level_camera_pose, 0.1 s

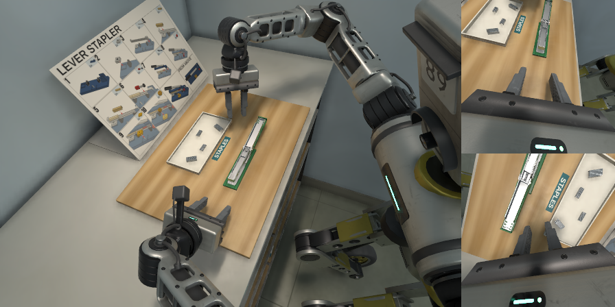R -16 530 578, -2 97 -26, -97 -8 -22, 28. L -70 560 302, 34 57 75, 91 0 -41, 48. Base. Camera 607, -5 78 63, 100 6 0
R496633394498597474403492478028 L482640325534557575591500459048 B500500500

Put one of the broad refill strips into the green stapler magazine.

R488632395501599488413495450024
